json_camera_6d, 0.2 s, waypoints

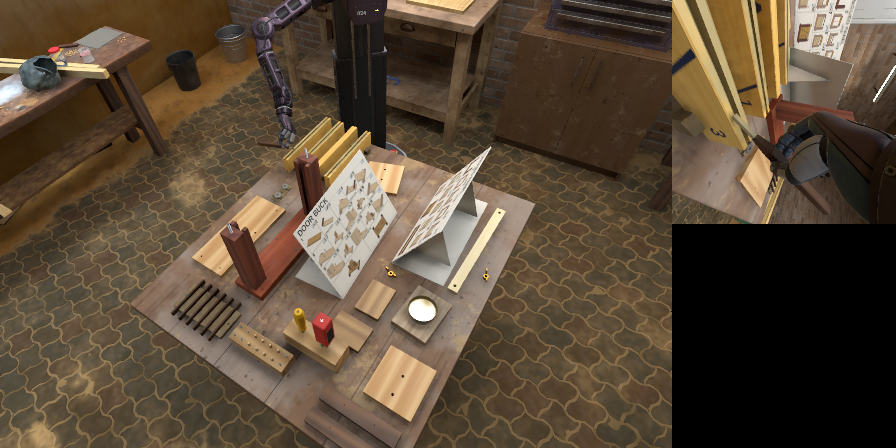R -218 -320 1722, -46 88 13, 75 46 -48, 9, tips 12 29 104, 20 50 105, 5 51 105, -8 35 48, -16 30 49. Base. Camera 1232, -8 -64 -77
{"arm": {"position": [-0.218, -0.320, 1.722], "rotation": [0.482, 0.120, 0.868, 0.748, 0.460, -0.479], "gripper": 0.009, "thumb": [0.012, 0.029, 0.104], "index": [0.020, 0.050, 0.105], "middle": [0.005, 0.051, 0.105], "ring": [-0.008, 0.035, 0.048], "little": [-0.016, 0.030, 0.049]}, "base": [0.000, 0.000, 0.000]}

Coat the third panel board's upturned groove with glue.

{"arm": {"position": [-0.239, -0.295, 1.704], "rotation": [0.481, 0.122, 0.868, 0.747, 0.461, -0.479], "gripper": 0.000, "thumb": [0.015, 0.045, 0.098], "index": [0.019, 0.043, 0.102], "middle": [0.005, 0.043, 0.102], "ring": [-0.008, 0.035, 0.048], "little": [-0.015, 0.030, 0.049]}, "base": [0.000, 0.000, 0.000]}
